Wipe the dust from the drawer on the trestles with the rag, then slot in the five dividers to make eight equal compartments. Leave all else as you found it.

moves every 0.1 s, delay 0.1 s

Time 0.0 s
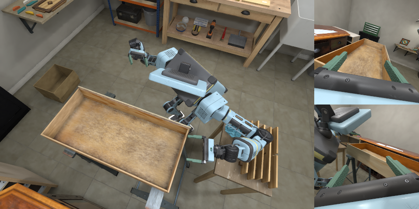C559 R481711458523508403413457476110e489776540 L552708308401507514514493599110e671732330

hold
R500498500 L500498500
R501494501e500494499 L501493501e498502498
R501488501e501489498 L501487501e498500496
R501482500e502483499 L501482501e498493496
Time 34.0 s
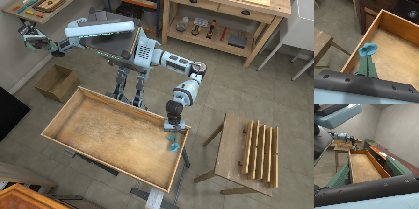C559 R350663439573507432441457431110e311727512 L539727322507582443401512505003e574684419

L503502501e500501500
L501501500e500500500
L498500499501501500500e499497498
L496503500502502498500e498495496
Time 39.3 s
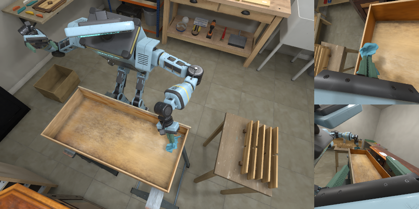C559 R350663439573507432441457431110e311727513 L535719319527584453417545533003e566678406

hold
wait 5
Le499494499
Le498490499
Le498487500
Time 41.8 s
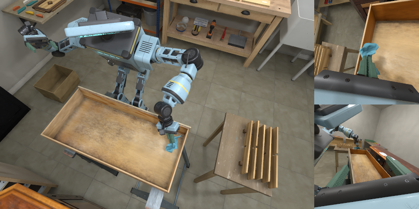C559 R350663439573507432441457431110e311726513 L534719319527584452417545533003e556645408

hold
hold
L501500500
hold
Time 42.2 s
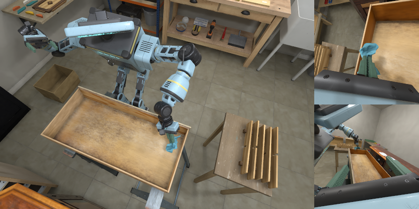C559 R350663439573507432441457431110e311726513 L535719319527584452417545533003e554642408

hold
hold
hold
hold
L516496506494496500500
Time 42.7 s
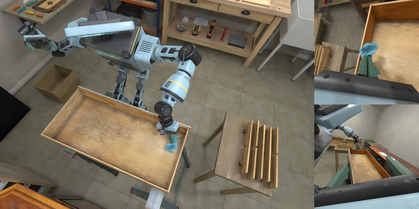C559 R350663439573507432441457431110e311726513 L535719319527584452417545533003e554642408

L532493513487493501500
L537491516484492502500e529508534
L536491515484491501500
L534492513486492501500
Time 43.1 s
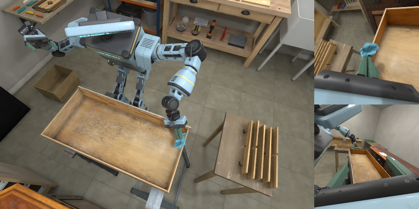C559 R350663439573507432441457431110e311726513 L549715325532572439414549512003e565645422

L530494513488493501500
L520495509491495500500
L510497504
L503500501499499500500
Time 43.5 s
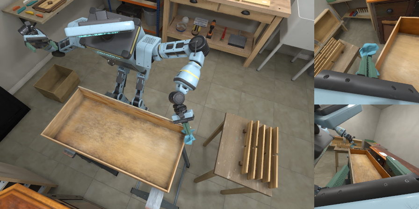C559 R350663439573507432441457431110e311726513 L558713329536564432413549500003e569646430

L501500500
hold
hold
hold
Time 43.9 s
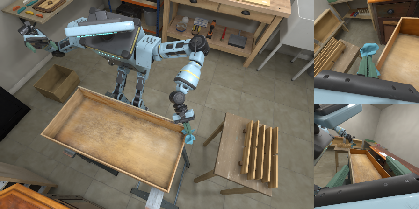C559 R350663439573507432441457431110e311726513 L559713329536564432412548499003e570646430

hold
L501501500
L503501501
L503501501
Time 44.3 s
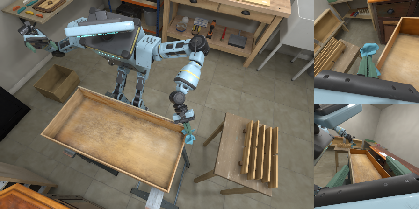C559 R350663439573507432441457431110e311726513 L559714329536564432412548500003e570646430

hold
L501500500
hold
hold
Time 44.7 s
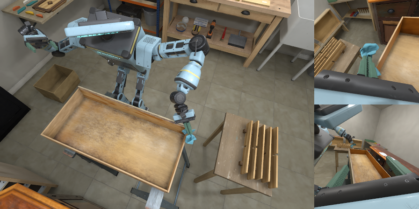C559 R350663439573507432441457431110e311726513 L560714329536564432412548500003e570646431

hold
hold
hold
hold
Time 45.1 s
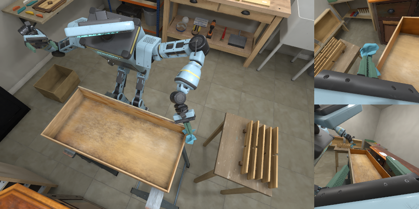C559 R350663439573507432441457431110e311726513 L560714329536564432412548500003e570646431

Le507511503
Le513523504
L501500500e513526504
Le511525504
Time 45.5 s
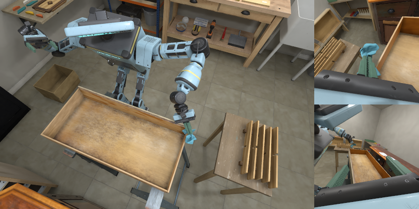C559 R350663439573507432441457431110e311726513 L560713329536564432412548500003e574654432

Le510525503
Le508523502
Le506522500
L500501501e505519501
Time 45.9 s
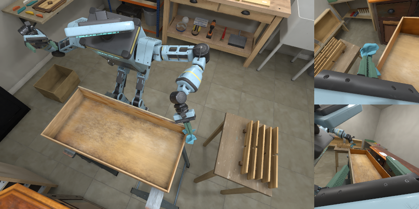C559 R350663439573507432441457431110e311727513 L560714329536564432412548500003e577664433

Le504516501
Le503515500
L501500500e503514501
Le502513500
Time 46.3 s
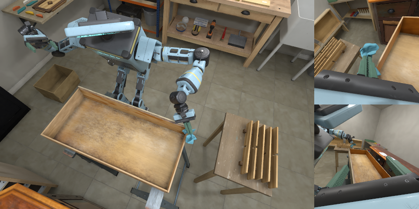C559 R350663439573507432441457431110e311726513 L560714329536564432413549500003e579671433

Le502513500
Le501511499
Le501511499
L500501500
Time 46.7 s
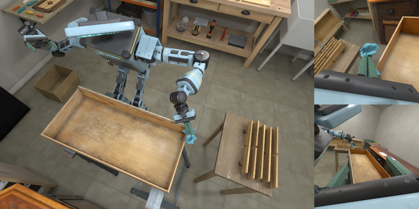C559 R350663439573507432441457431110e311726513 L560713329536564432413549500003e580676433

Le501509500
Le501513499
hold
L500500500e500507498
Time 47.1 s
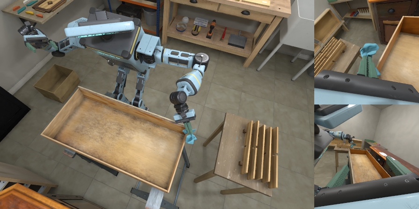C559 R350663439573507432441457431110e311726513 L560713329536564432413549500003e580680433

Le500510498
hold
Le500507499
hold
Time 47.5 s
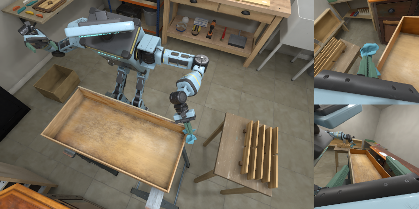C559 R350663439573507432441457431110e311727513 L560713329536564432413549500003e580683433

Re500500500 Le500509499
L500500500
Re502500500 Le499508498
L500502501
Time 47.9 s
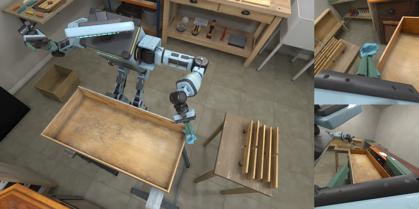C559 R350663439573507432441457431110e311726513 L560714329536564432413549500003e580686433

Le499506500
hold
hold
hold
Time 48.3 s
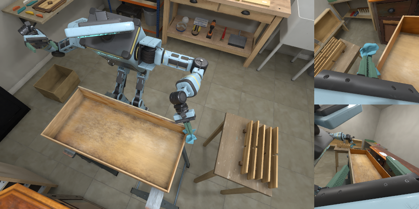C559 R350663439573507432441457431110e311727513 L560714329536564432413549500003e580688433

hold
hold
hold
hold
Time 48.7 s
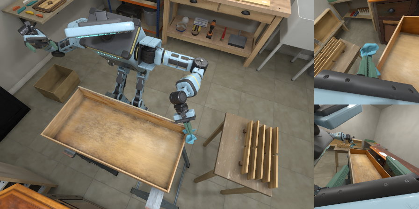C559 R350663439573507432441457431110e311727513 L560713329536564432413549500003e580688433

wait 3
L497501498501500500500
L482508492507503500500
L467516486514507499500
L460521482517509499500
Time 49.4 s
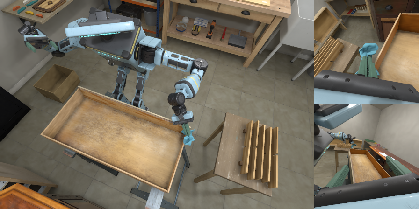C559 R350663439573507432441457431110e311727513 L552717326533571437413549509003e577685425

L460524482516509499500
L467533485514508499500e481491465
L475542487512506499500e482494471
L488549490508504499500e487499479
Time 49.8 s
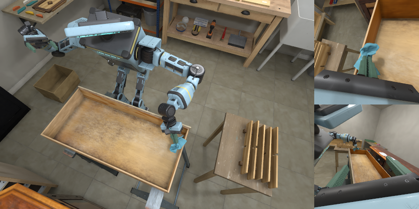C559 R350663439573507432441457432110e312726513 L538731319528582451416546530003e568681409

L499552494
L505551496
L506548497
L507539498
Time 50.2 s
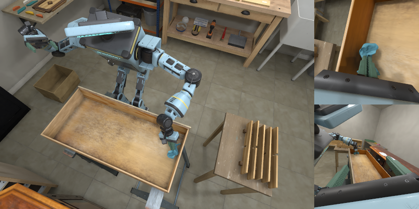C559 R350663439573507432441457431110e311726513 L539754317528584453417546532003e565685404

L503528499500501501500
L485517506501501503500
L465509514502500506500
L452504518502500507500e494497493
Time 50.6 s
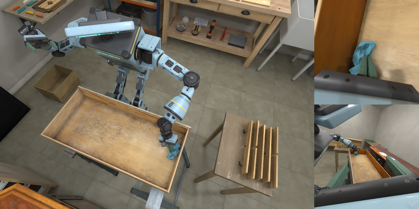C559 R350663439573507432441457431110e311726513 L532762320523585454415541533002e563687402

L447503520502500508500e491498490
L446503521503500509500e489500488
L447503522503500509500e489500488
L445503522503501508500e485500485
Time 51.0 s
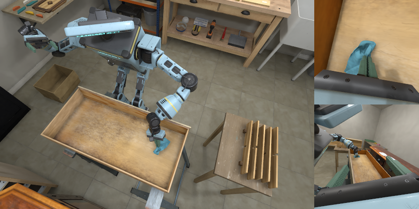C559 R350663439573507432441457431110e311727513 L509763329513589456411530534002e559686398

L446503521503501508500e483501484
L445503521503500509500e482502484
L446503521504500509500e480501483
L446503521504501508500
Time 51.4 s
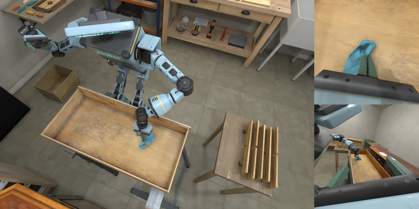C559 R350663439573507432441457431110e311727513 L486763338501592460408517536002e551686391

L450502520503501507500
L468502513502500505500
L489502505
L499502501
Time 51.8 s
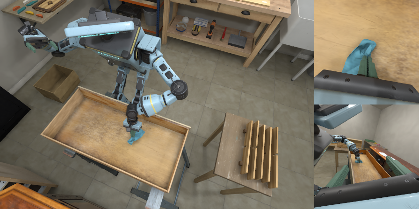C559 R350663439573507432441457431110e311726513 L472763344495592462407510536002e545688386

hold
hold
L478502509501500503500
L456503514502500506500
L451503500500500507500e468504483
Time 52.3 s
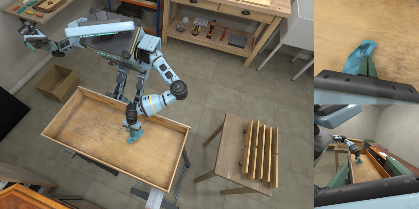C559 R350663439573507432441457431110e311727513 L465763346491592463407506536002e540689383

L458503480497500506500
L469502462495501505500
L480502450493501504500
L484502443492500503500e476504492
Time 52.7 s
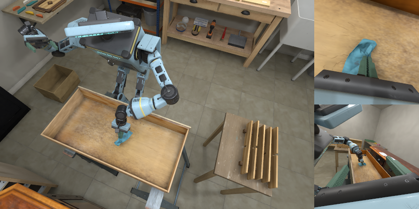C559 R350663439573507432441457431110e311727513 L449763336484589458407500537003e528691378

L484502444492500503500e474503492
L480502446492500504500e470507492
L474501454493500504500
L462501477497500506500
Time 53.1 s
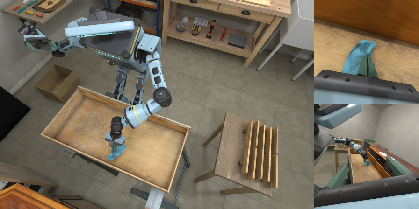C559 R350663439573507432441457431110e311727513 L440763313479583449407499537003e515693375

L451502501500500507500
L446502515501499508500
L446502520502499509500e468507499
L446501520503500509500e469506501
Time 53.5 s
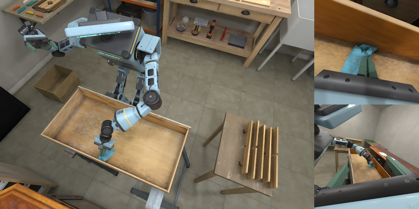C559 R350663439573507432441457431110e311726513 L419763314470580448407489536003e501697374

L446501520503500510500e468508502
L446501521503500510500
L446501521503500510500
L446501521503500510500
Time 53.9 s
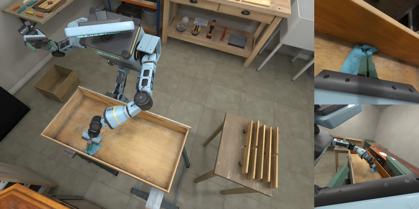C559 R350663439573507432441457431110e311726513 L396762323459577452410474535003e487701376

L446501520503500510500
L445501519503500509500e459508513
L445501518502500508500e456506516
L444501517502500508500e453507521
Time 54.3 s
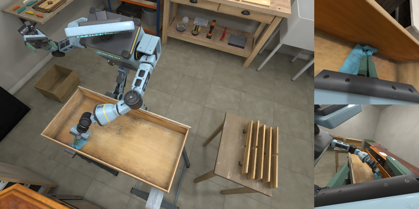C559 R350663439573507432441457431110e311726513 L373762331449573455415460534002e470704381

L446501516503500508500
L451502517503500506500
L460502520503500505500
L480502527503501503500
